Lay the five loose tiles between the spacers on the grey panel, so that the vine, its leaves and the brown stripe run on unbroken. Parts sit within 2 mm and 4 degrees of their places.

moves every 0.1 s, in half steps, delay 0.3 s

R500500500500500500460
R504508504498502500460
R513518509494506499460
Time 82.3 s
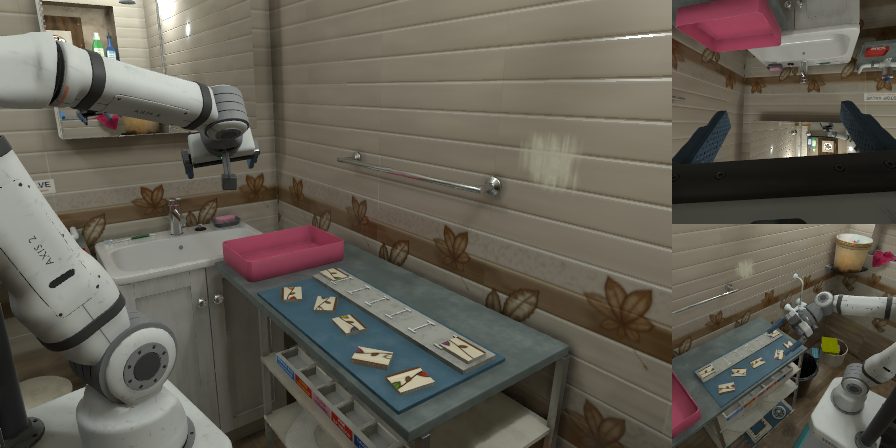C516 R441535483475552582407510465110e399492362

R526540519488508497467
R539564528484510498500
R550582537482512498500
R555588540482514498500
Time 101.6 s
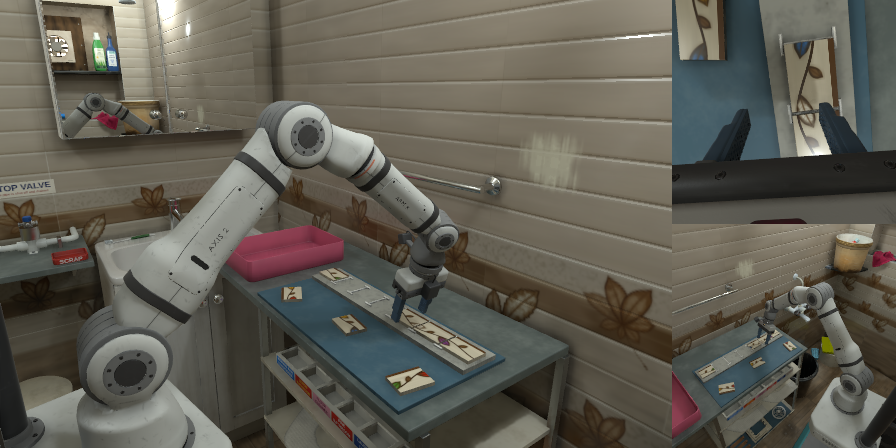C516 R537620485483594528586500551068e484511428

R409518528502508502500
R430518522
R453514515500504500500
R475508507
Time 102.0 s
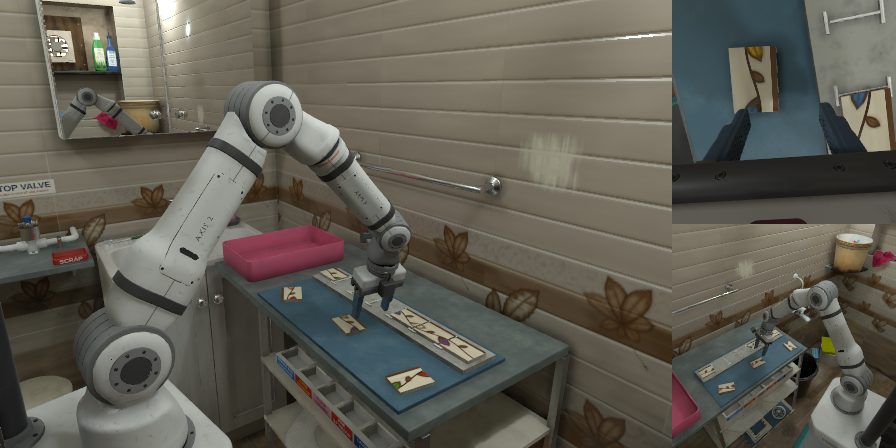C516 R514622492485594530589500545068e470503431

R490502501
R496500500
hold
hold
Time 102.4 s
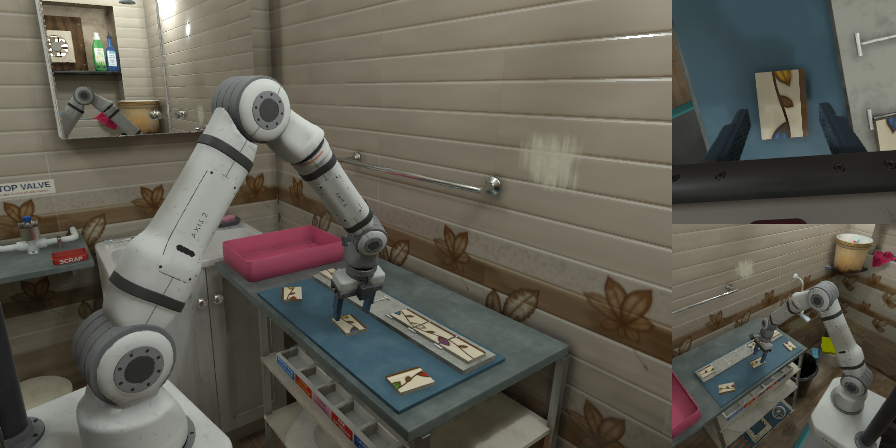C516 R507624494486594530590500543068e467502432

R498512502500500502500
R498524504500502504500
R497532508
R495530509
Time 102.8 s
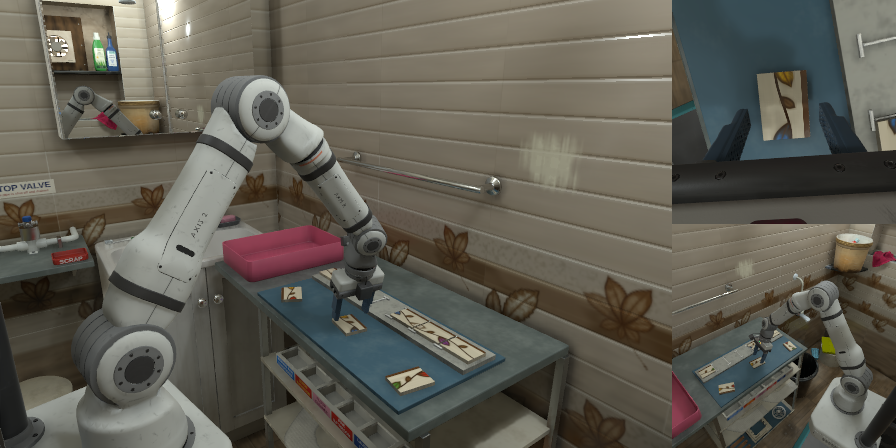C516 R507625494485594530590500543068e467502432

R495524507
R496516504
hold
hold
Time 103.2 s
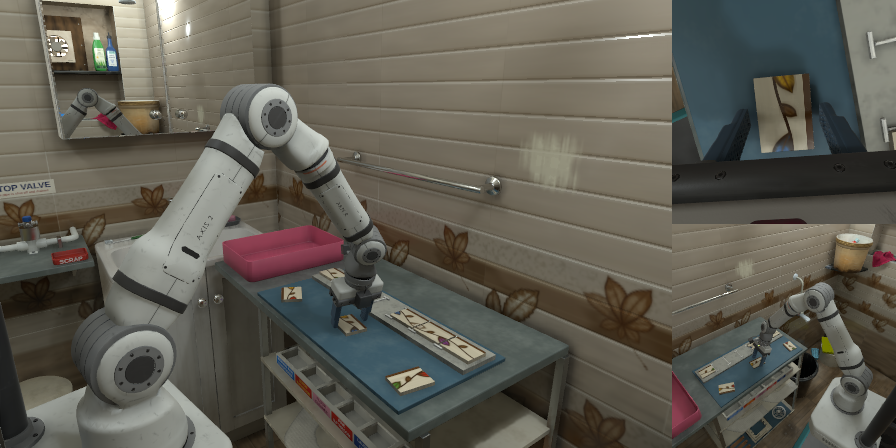C516 R506630495484594531591501542068e470505435

hold
R500500500500500500479
hold
hold
hold
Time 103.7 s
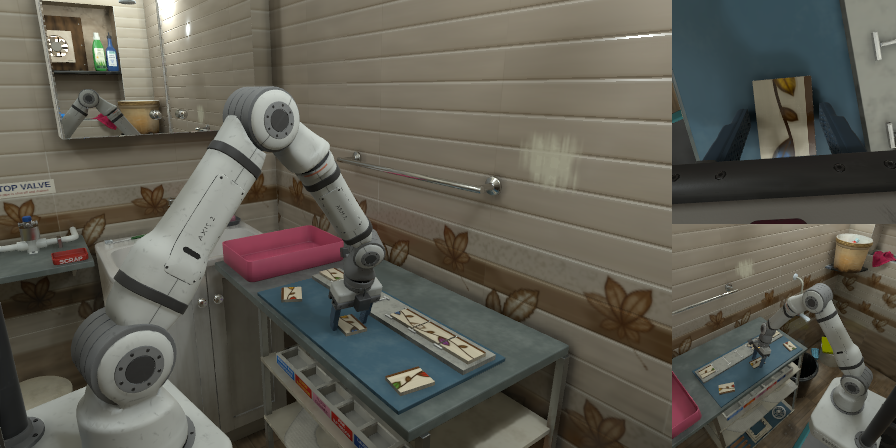C516 R506632496484594531591501542068e470506436

hold
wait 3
R500476500500500500490
R502454500
R511444505500496500500
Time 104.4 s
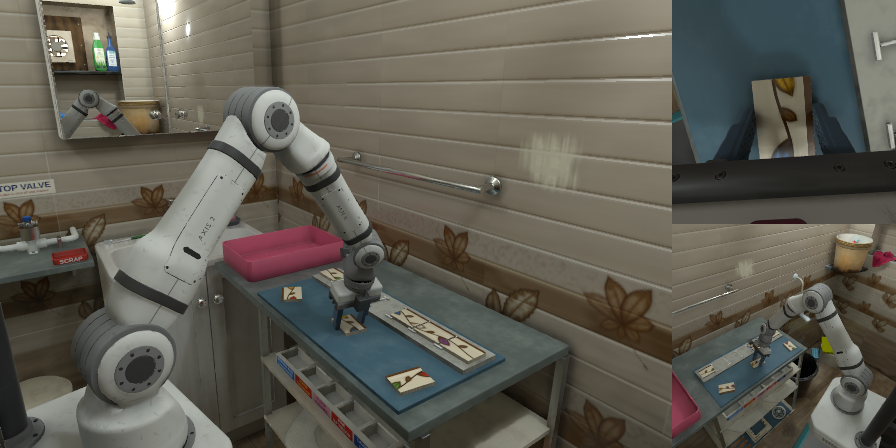C516 R506632496484594531591501542055e470506436

R522452514500494500500
R542468532500494500500
R559484544500492500500
R570498551500490500500
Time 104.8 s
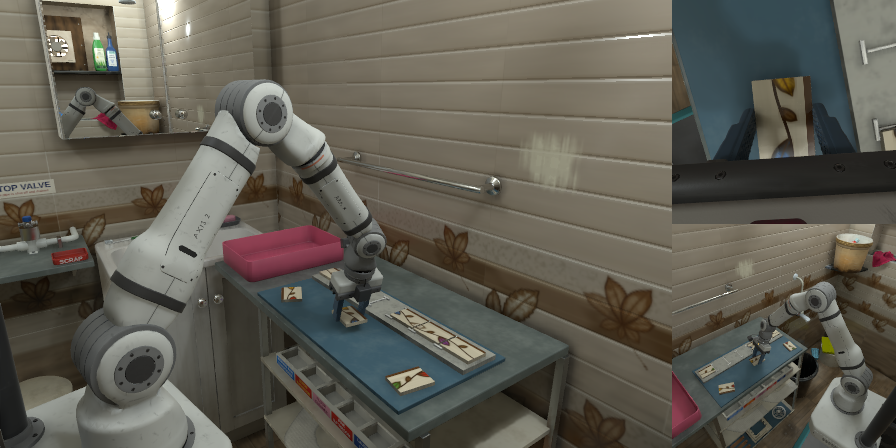C516 R507624497484594530590501544055e468503434

R574508552500490500500
R568514549500492500500
R559520542502492500500
R541518530502492500500
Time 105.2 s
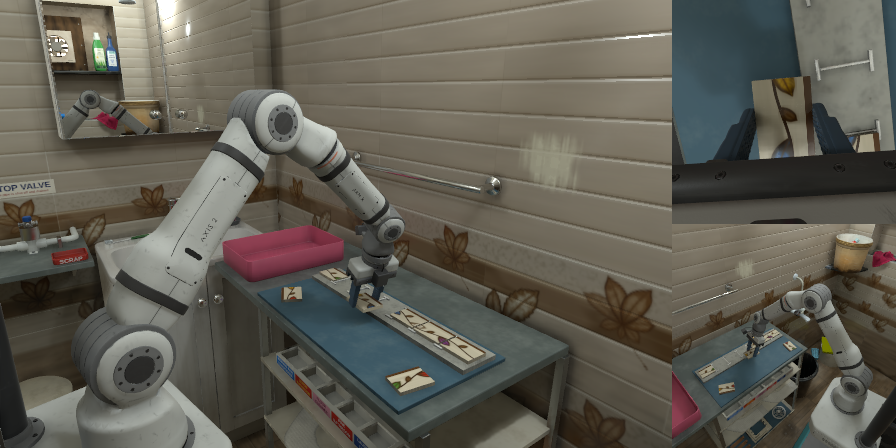C516 R520621506482594529587502549055e476511439

R526510519
R511502509500498498500
hold
hold
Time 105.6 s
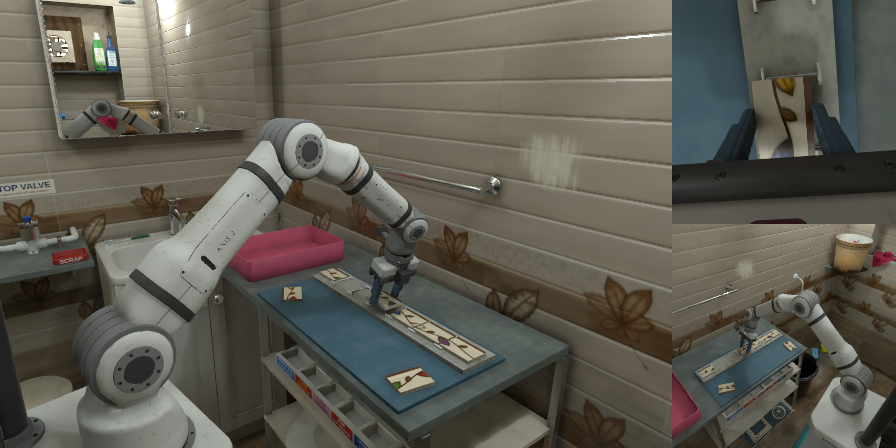C516 R530625513480594528584502554055e482520444

hold
R500504500
R500510500
R500516500
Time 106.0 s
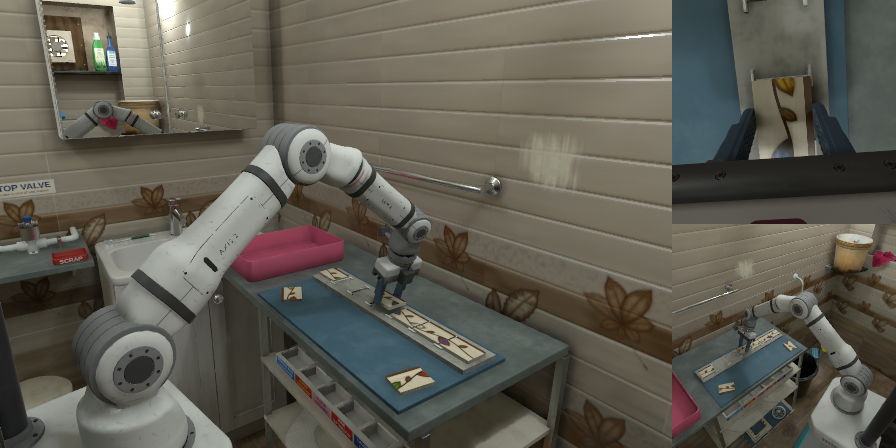C516 R531625514480594528584501555055e483521445

R500516500
R500514500
R500512500
hold
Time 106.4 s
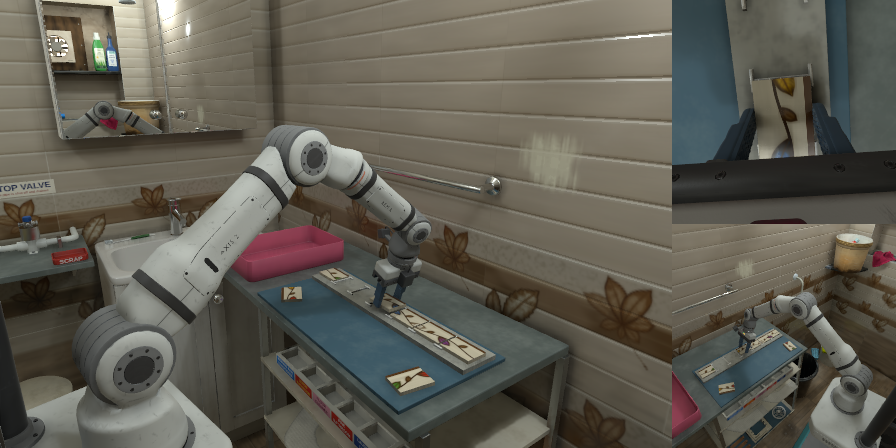C516 R531628514480594528584501555055e484522446

hold
R500502500500500500513
hold
hold
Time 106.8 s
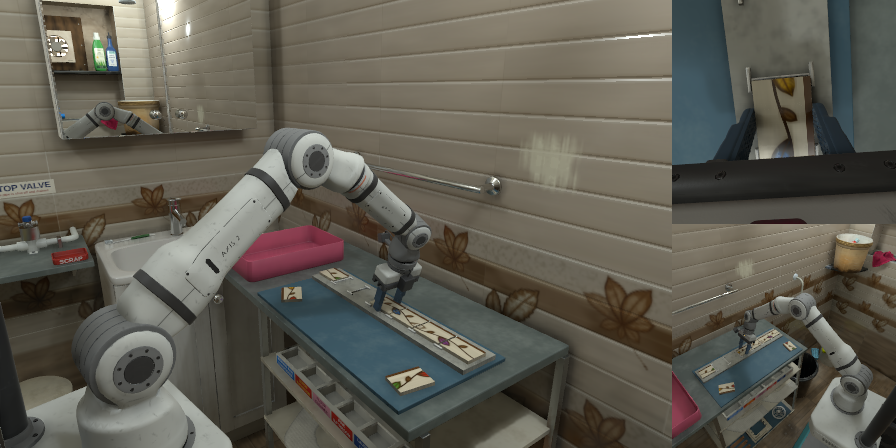C516 R531629514480594528584501555055e484523446

hold
R500498500
R498482500
R496462500
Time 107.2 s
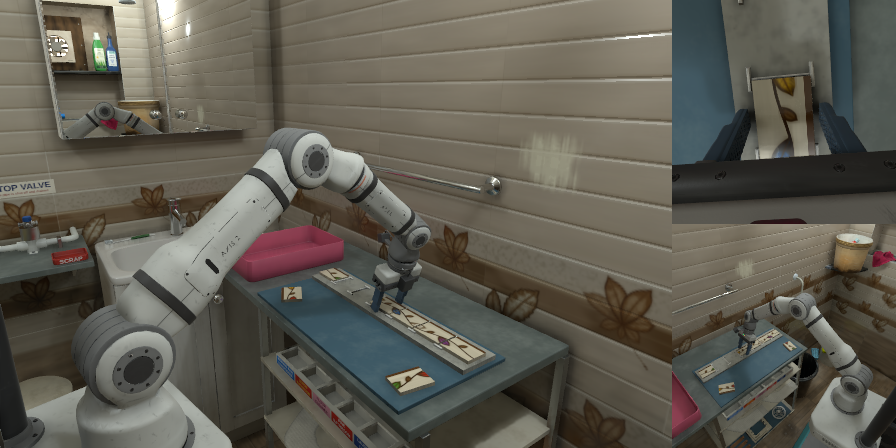C516 R531629514481594528584501555068e484523446

R486450504502504500500
R471452509502508500500
R446468520500514500500
R423484529500518500500
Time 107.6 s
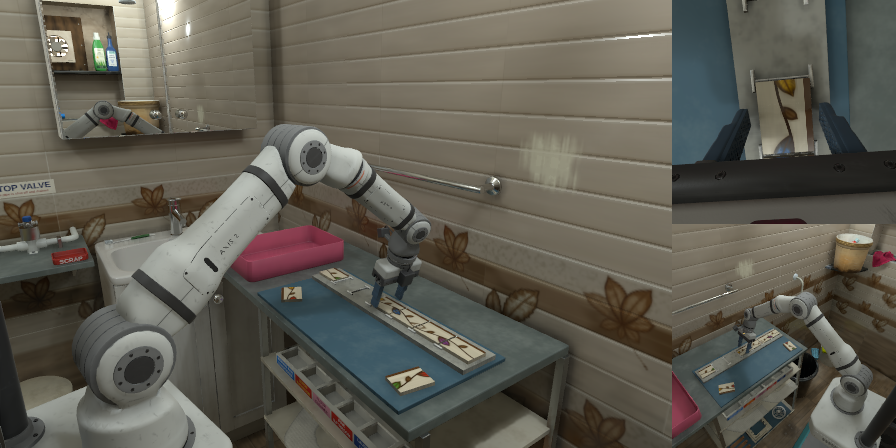C516 R530623514481594529584501554068e482520444

R407494534500520502500
R403498535502518502500
R403498535502518500500
R401500535502518500500
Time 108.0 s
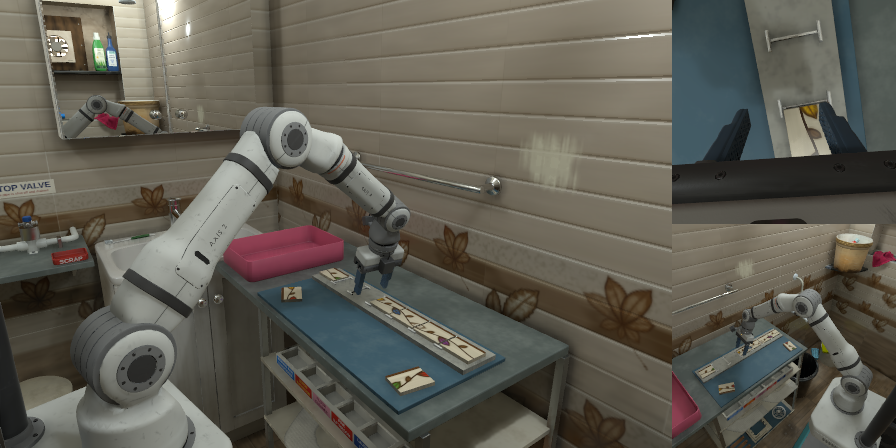C516 R516619520484594531590501543068e472512444

R401498535500520500500
R403500535500520500500
R403504535502518500500
R403510535502518502500
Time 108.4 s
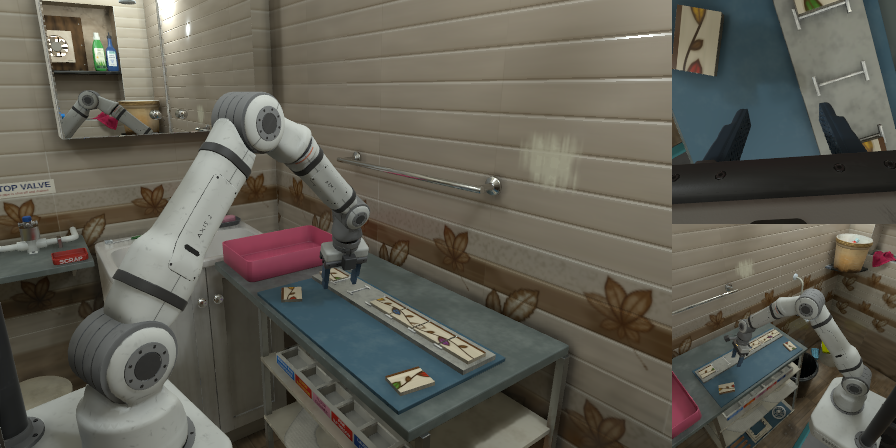C516 R499619526488594533594500533068e464508446

R411520532500518502500
R425524528500518500500
R446520520502516500500
R465512512502512500500
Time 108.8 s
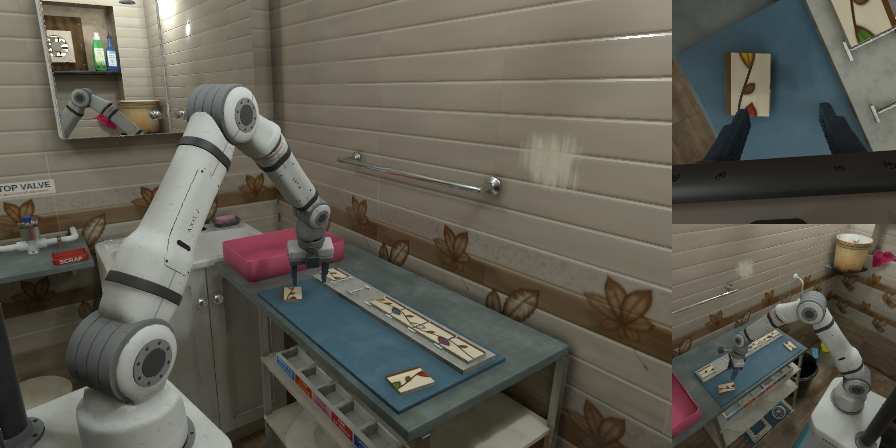C516 R477621534494594535598500518068e451505449

R484506504
hold
hold
hold
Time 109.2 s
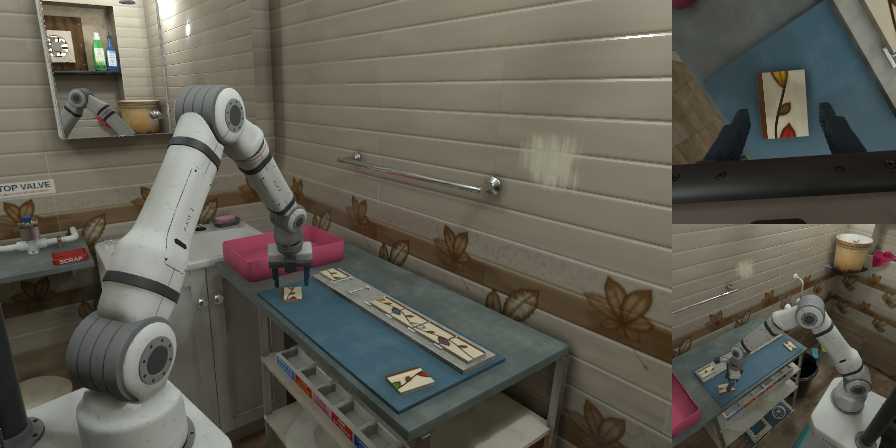C516 R469624536497593536600500509068e446505452

R500512504
R501526506498500502500
R501534510
R501530510
R499522508
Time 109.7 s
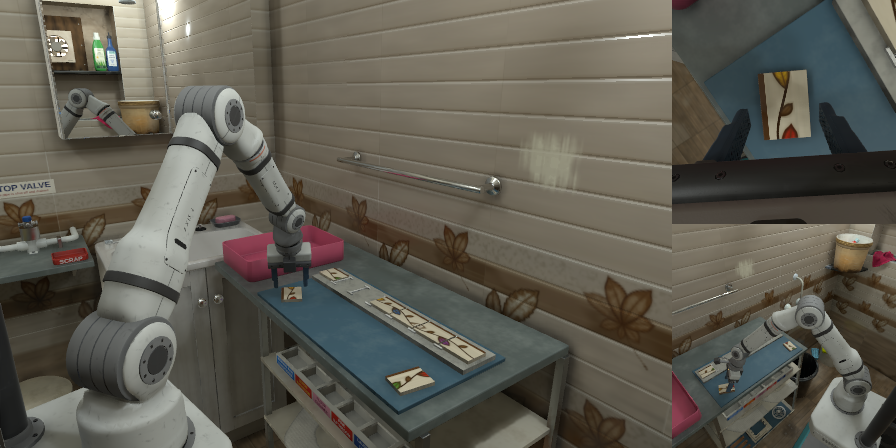C516 R469626537497593536600500509068e447507453

R499514506
hold
R500502500
R500500500
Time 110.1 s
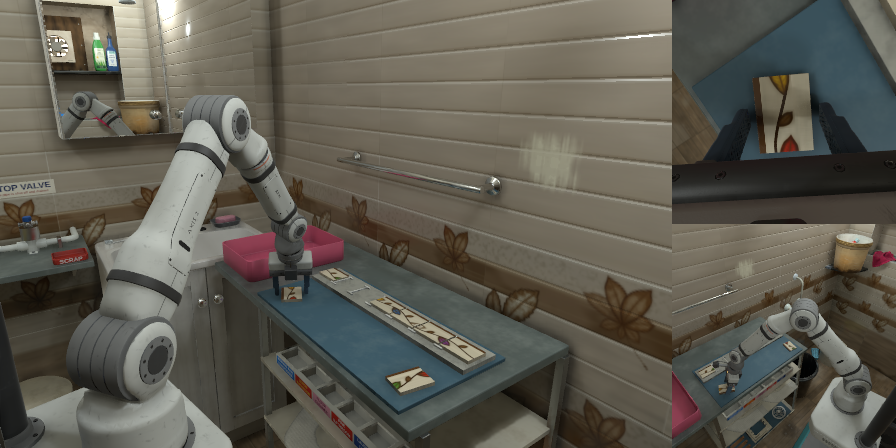C516 R469631539496594535600501509068e448510457

R500500500500500500479
hold
hold
hold
hold
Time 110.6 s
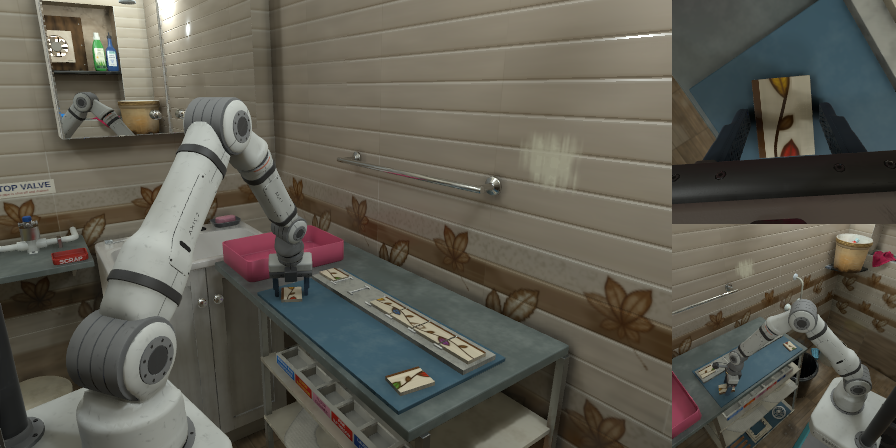C516 R469632539496594535600501509068e448510457

hold
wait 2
R500478500
R500456500500502500500
R504440498500510500500
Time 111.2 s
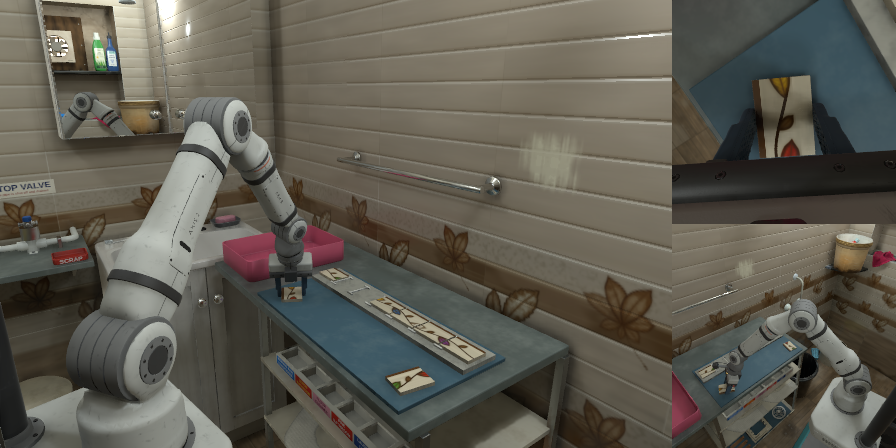C516 R469632539496594535600501509055e448510457

R508444497500520500500
R516460496500530500500
R524476495500536500500
R528490495500540500500
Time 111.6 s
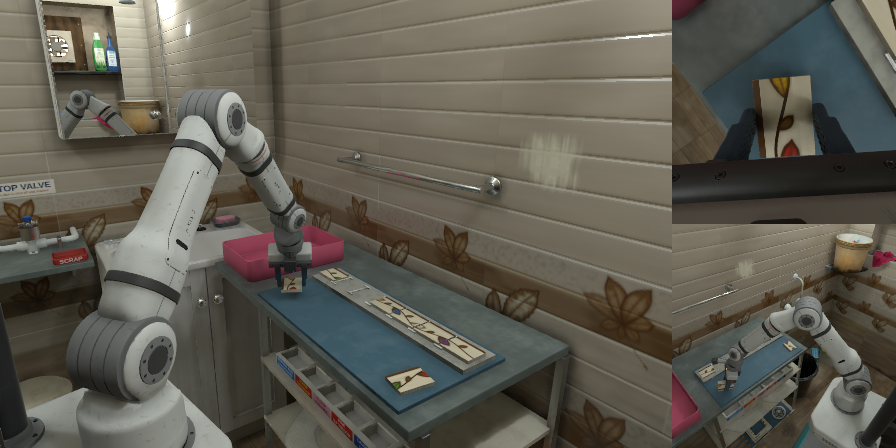C516 R470622539498594535600501503055e446506452

R530496495500542500500
R530498495502542500500
R530498495502542500500
R530498495500542500500
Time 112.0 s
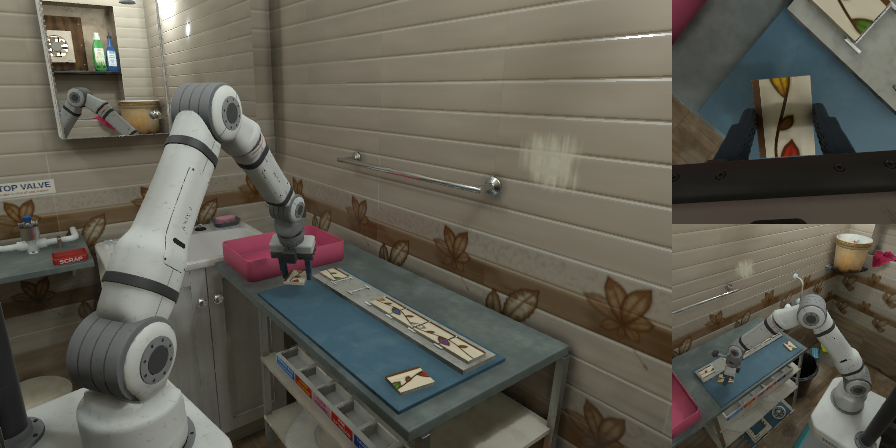C516 R474619538507594534598501479055e445504450

R530500495500542500500
R530500495500542500500
R530498495500542500500
R530498495500542500500
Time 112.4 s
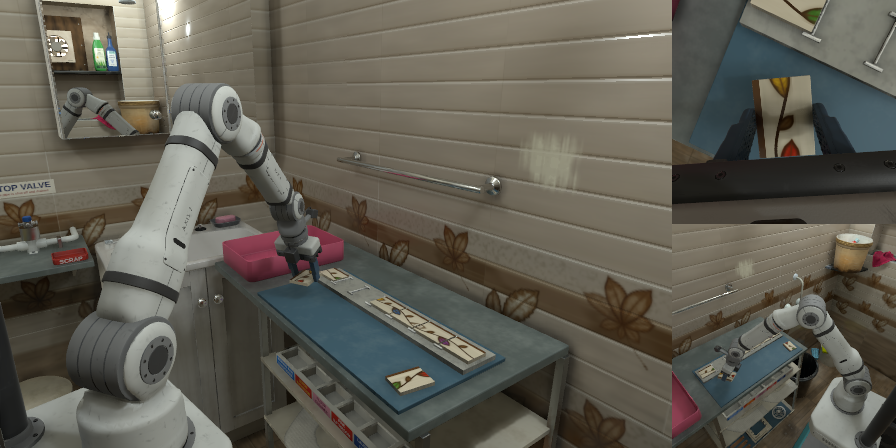C516 R481619537518594530586501448055e446505451

R530500495500542500500
R530500495500540500500
R529498493500540500500
R529498493500542498500
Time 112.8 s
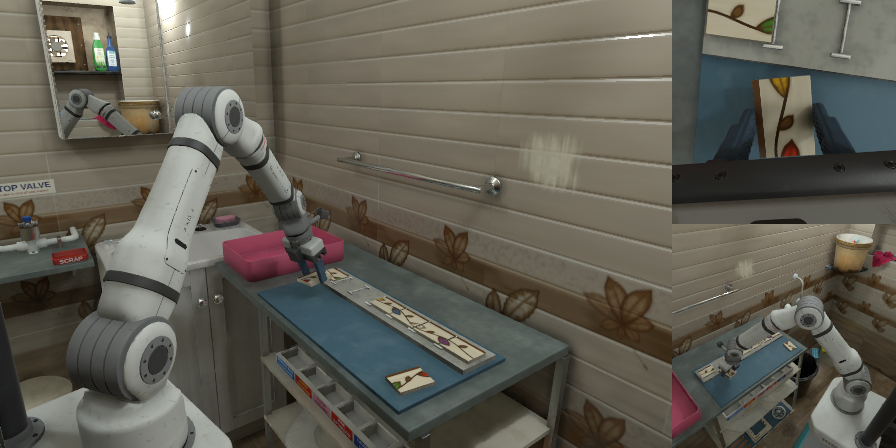C516 R487619536526594524567500426055e446506453

R530500495500542498500
R528500495500542500500
R530498495502540500500
R530498495502540500500
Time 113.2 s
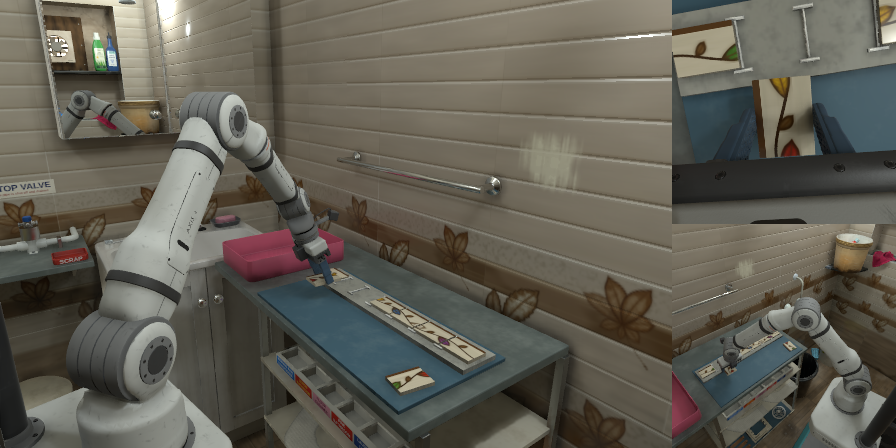C516 R493619534532594516546500411055e447508455

R530500495500540500500
R530500495500542500500
R529500493500542500500
R529498493500542500500
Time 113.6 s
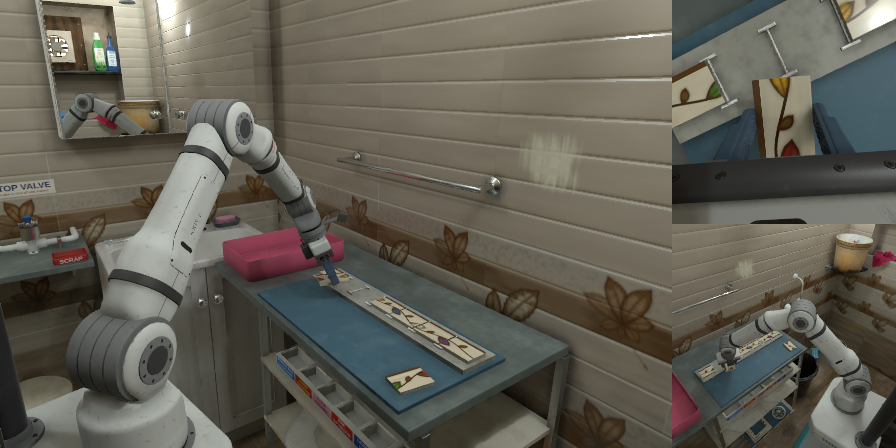C516 R499619534535593505515500401055e450512458

R530498495500540500500
R528498495500540500500
R528500495500540500500
R530498495500540500500
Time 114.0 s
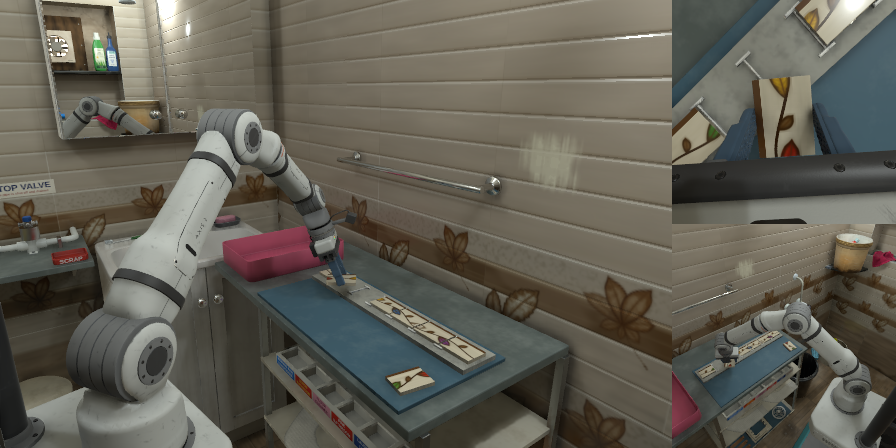C516 R506619532535593494485500401055e453516462

R532500495500542500500
R529498493500542500500
R529500493500540500500
R530504495500540500500
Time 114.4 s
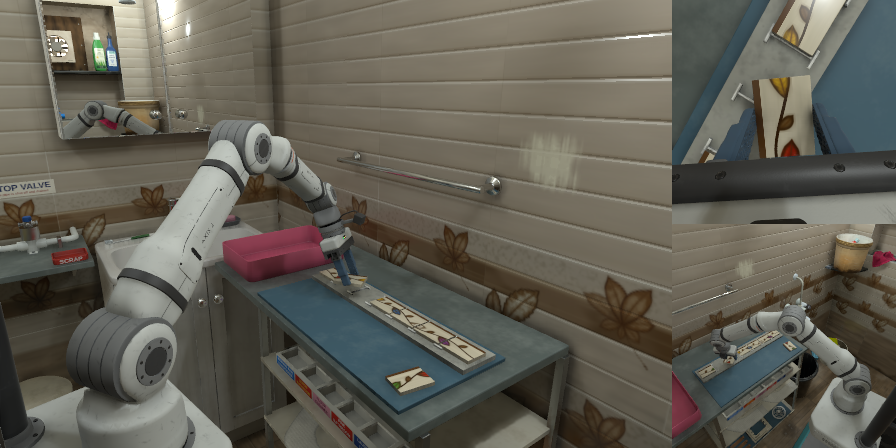C516 R511619532532593486461499408055e456521464

R530512495500540500500
R526520495500540500500
R522524496502540500500
R516522496502534500500
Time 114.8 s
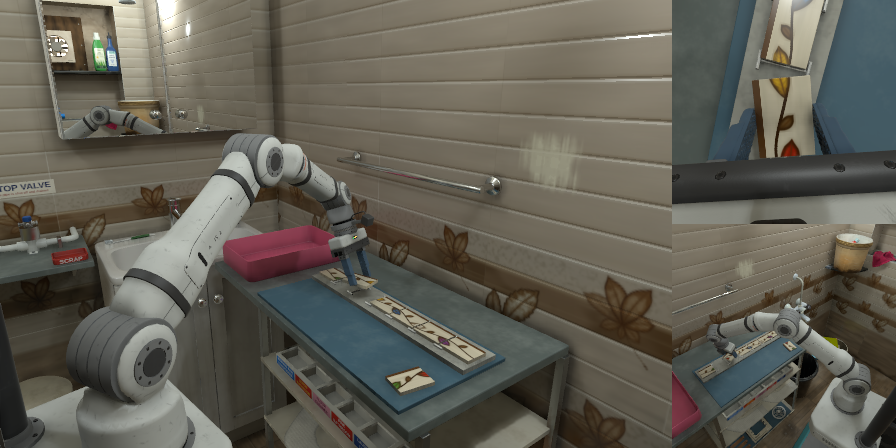C516 R518620530526593475433499426055e463529468

R510514497500524500500
R504506498500512500500
R502500500
hold
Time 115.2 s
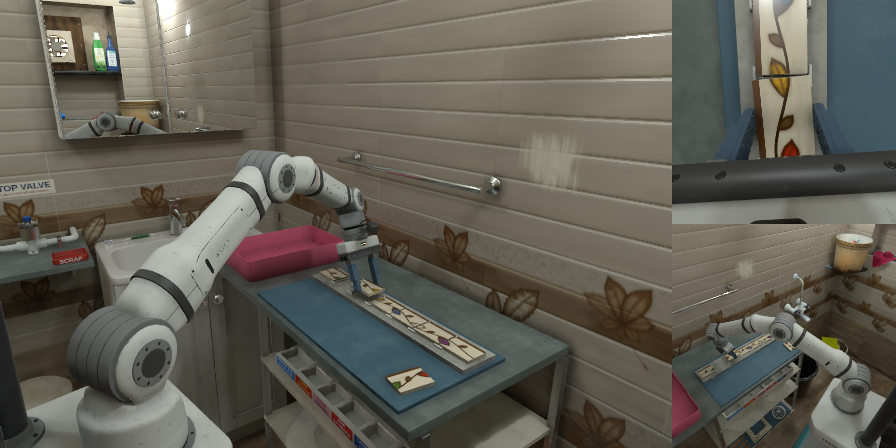C516 R521625530519593470417499444055e467537471

hold
R500506500498500500500
R500512500
R500518500
R500516500
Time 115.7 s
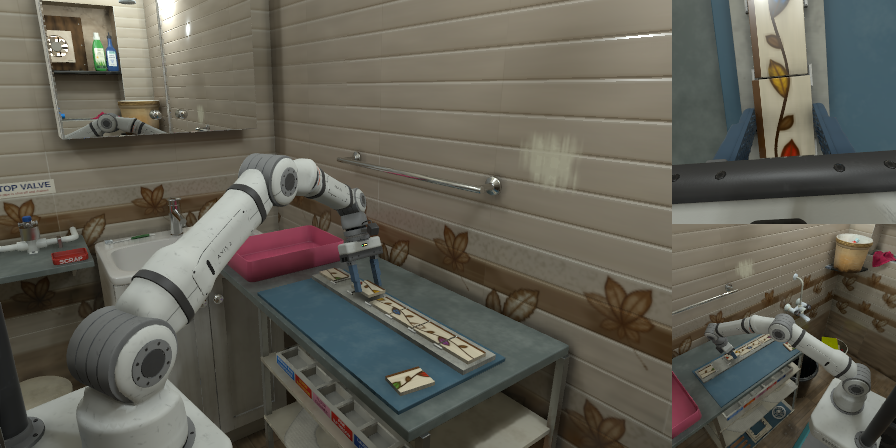C516 R521625530519594470416499445055e467537471

R498514498
R498512500
hold
hold
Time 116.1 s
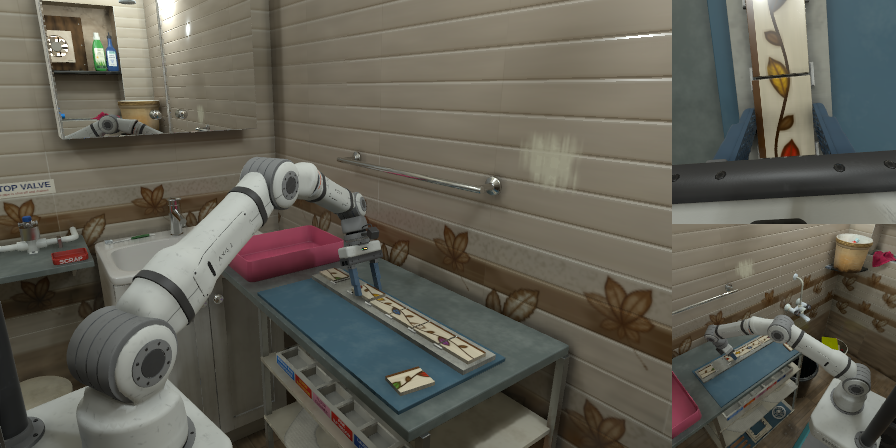C516 R521628530519593469416499445055e468539472

hold
R500502500500500500513
hold
hold
hold
